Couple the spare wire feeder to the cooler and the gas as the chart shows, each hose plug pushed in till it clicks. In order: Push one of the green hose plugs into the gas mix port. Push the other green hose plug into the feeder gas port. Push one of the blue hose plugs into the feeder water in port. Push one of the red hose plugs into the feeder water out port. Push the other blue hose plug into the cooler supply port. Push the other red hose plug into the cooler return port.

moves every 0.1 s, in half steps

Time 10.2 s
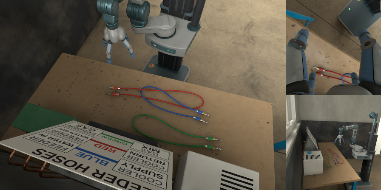C561 R459669420500600500587500451161t500407658i593500658m500593658r407500658e488587483

Rt500501500i499500500m500499500r501500500
Rt500512500i488500500m500488500r512500500
hold
Rt500511500i489500500m500489500r511500500
Rt500510499i490500499m500490499r510500499
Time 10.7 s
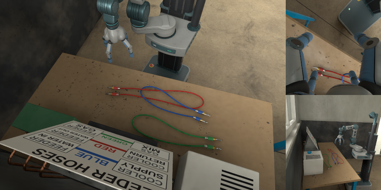C561 R459669420500600500587500451144t500419658i582500658m500582658r418500658e488587483

Rt500511500i489500500m500489500r511500500
Rt500511500i489500500m500489500r511500500
Rt500512500i489500500m500489500r511500500
Rt500511500i489500500m500489500r511500500
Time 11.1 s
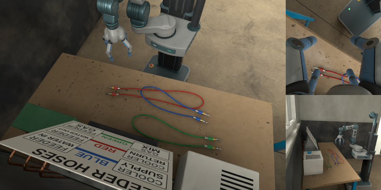C561 R459669420500600500587500451119t500432658i570500658m500570658r430500658e488587483

Rt500511500i489500500m500489500r511500500
Rt500512500i489500500m500489500r511500500
Rt500512500i489500500m500489500r511500500
Rt500512500i489500500m500489500r511500500
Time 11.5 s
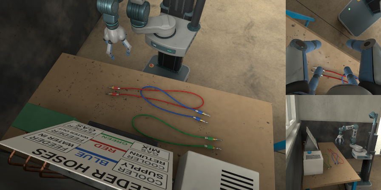C561 R459669420500600500587500451092t500446658i557500658m500557658r443500658e488587483

Rt500512500i488500500m500488500r512500500
Rt500512500i488500500m500488500r512500500
Rt500513500i487500500m500487500r513500500
Rt500511500i487500500m500487500r513500500
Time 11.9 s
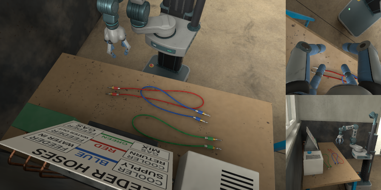C561 R459669420500600500587500451064t500461658i544500658m500544658r456500658e488587483

Rt500506500i487500500m500487500r513500500
Rt500504500i494500500m500494500r506500500
Rt500502499i497500499m500497499r503500499
Rt500501500i498500500m500498500r502500500
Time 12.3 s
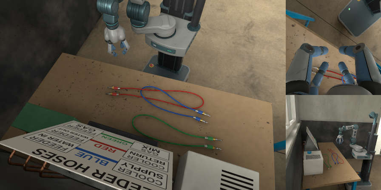C561 R459669420500600500587500451045t500469657i533500658m500533658r467500658e488587483

hold
Ri498500500m500498500r502500500
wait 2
R500498500
R500488500e500488500
R500472500e500470500
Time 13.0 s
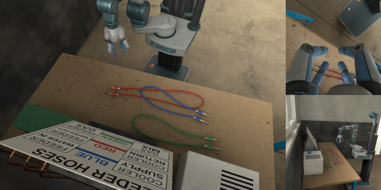C561 R459667420500600500587500451045t500468658i532500658m500532658r468500658e488586483

R500458500e500458500
R500454500e500456500
R500458500e500458500
R500470500e499466498
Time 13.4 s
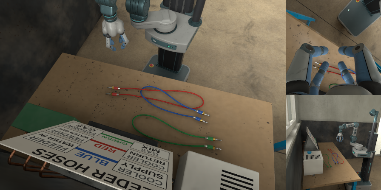C561 R459658420500600500587500451044t500468658i532500658m500532658r468500658e488577483

hold
hold
hold
hold
hold
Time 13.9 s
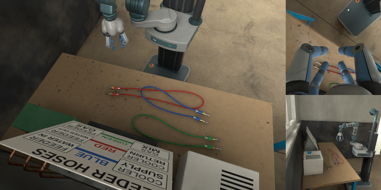C561 R459657420500600500587500451044t500468658i532500658m500532658r468500658e488575483

hold
B505500505
B517500516
B531501531
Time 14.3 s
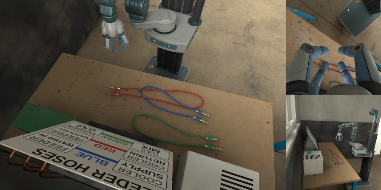C561 R459657414500600500588500453044t500468658i532500658m500532658r468500658e487575480

R500502494 B544502544
B553503552
B558503555
R501500498 B558503555
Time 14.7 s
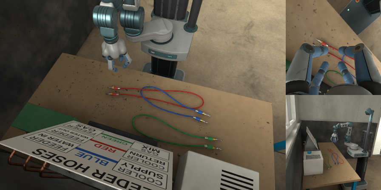C561 R463657381500600500595500468044t500468658i532500658m500532658r468500658e481575453

B554503551
B546502543
B535501531
B521500518
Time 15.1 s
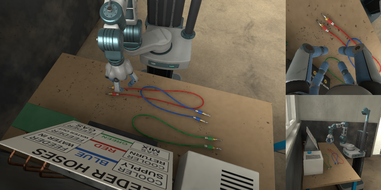C561 R470657356500600500598500480044t500468658i532500658m500532658r468500658e478575427

R498498504
hold
hold
hold
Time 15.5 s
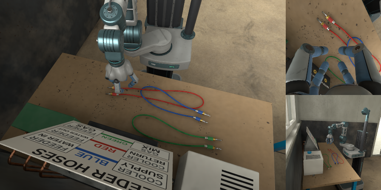C561 R470657356500600500598500480044t500468658i532500658m500532658r468500658e478575425

hold
hold
hold
hold
R513504493500496500500
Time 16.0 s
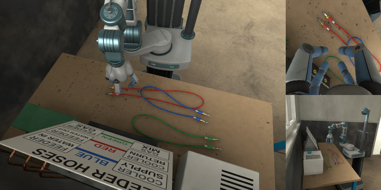C561 R470657356500600500598500480044t500468658i532500658m500532658r468500658e478575425

R531508485500494500500
R551514473500490500500
R568518461500484500500
R585524451500480500500
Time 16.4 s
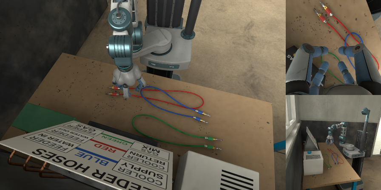C561 R479659350500600500599500488044t500468658i532500658m500532658r468500658e479575420

R599528445500478500500
R605528443500476500500
R607528443498476498500
R607530443498476498500
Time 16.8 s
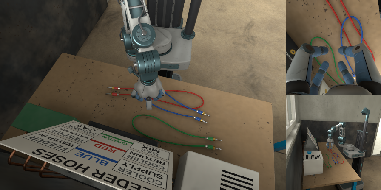C561 R501665339500600501600500505044t500468658i532500658m500532658r468500658e485576404

R606530441500476500500
R604528441500476500500
R604528441498476498500
R605528443498476498500
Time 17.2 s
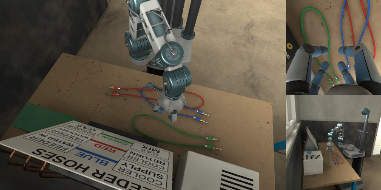C561 R523672326500600501598500522044t500468658i532500658m500532658r468500658e497579387

R607530443498476498500
R606530441498476500500
R603528443498476500500
R597526448498476498500
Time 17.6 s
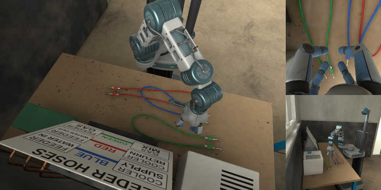C561 R545678314499600501592500539044t500468658i532500658m500532658r468500658e513585372

R587524451498480498500
R572520458498484498500
R559516466498486500500e543536465
R542512476498490500500e530528477
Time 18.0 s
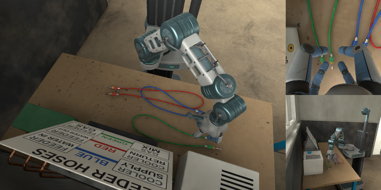C561 R562682305500600500586500551044t500468658i532500658m500532658r468500658e525592362

R527508485500494498500
R515504492
hold
R500498500498500500500
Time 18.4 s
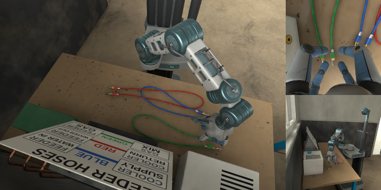C561 R565684303500600501585500553044t500468658i532500658m500532658r468500658e528595359

hold
hold
hold
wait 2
R498500498
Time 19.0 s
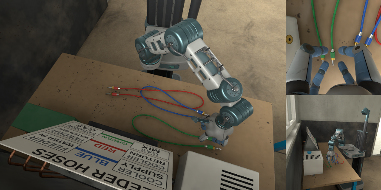C561 R565683303500600500585500553044t500468658i532500658m500532658r468500658e528595360

hold
hold
hold
R502512500
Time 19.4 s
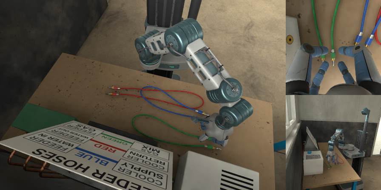C561 R565684303500600500585500553044t500468658i532500658m500532658r468500658e528595360

R504528500
R506542497500502500500
R506550497
R504548498
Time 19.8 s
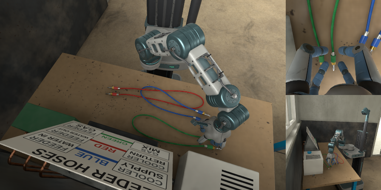C561 R566693302500600500585500552044t500468658i532500658m500532658r468500658e530598357

R502542500
R500530500
R498522502
hold
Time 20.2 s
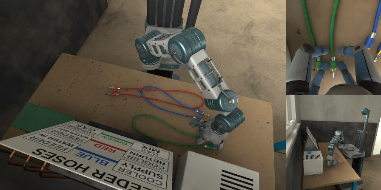C561 R566698302500600500585500552044t500468658i532500658m500532658r468500658e531600356

R500504500
hold
R500502500t500506500i495500500m500495500r505500500
hold
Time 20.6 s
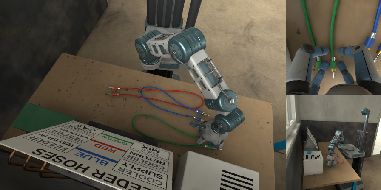C561 R566698302500600500585500552040t500471658i530500658m500530658r470500658e531600356

Ri495500500m500495500r505500500
Rt500506500i495500500m500495500r505500500
Rt500506500i495500500m500495500r505500500
Ri495500500m500495500r505500500
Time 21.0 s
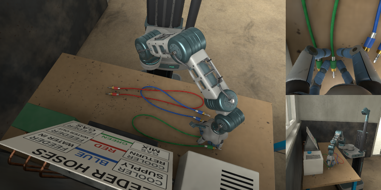C561 R566698302500600500585500552028t500478658i524500658m500525658r476500658e531600356

Rt500506500i495500500m500499500r501500500
Rt500506500i495500500
Rt500506500i495500500
Rt500506500i495500500
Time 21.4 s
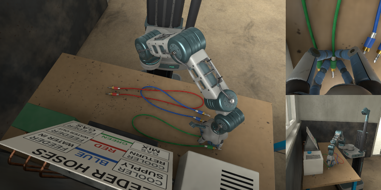C561 R566698302500600500585500552022t500484658i519500658m500525658r476500658e531600356

Rt500506500i495500500
Rt500507499i494500499
Rt500502498i493500499
Ri492500499
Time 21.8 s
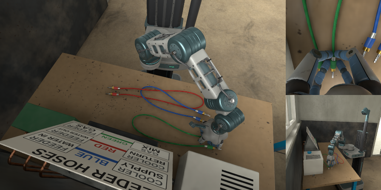C561 R566698302500600500585501552021t500485659i516500659m500525658r475500658e531600356

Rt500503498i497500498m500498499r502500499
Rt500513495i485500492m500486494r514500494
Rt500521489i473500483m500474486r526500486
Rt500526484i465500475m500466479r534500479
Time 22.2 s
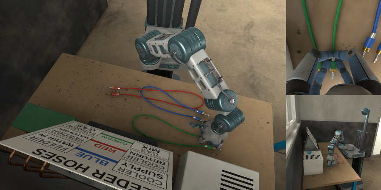C561 R566698302500600500585500552016t500487658i515500658m500522657r479500657e531600356

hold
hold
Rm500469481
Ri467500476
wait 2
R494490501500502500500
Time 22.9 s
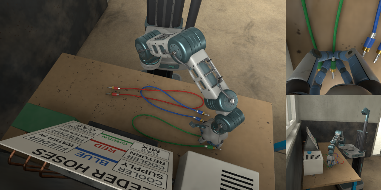C561 R566698303500600500585500552015t500487658i514500658m500521656r479500656e531600356

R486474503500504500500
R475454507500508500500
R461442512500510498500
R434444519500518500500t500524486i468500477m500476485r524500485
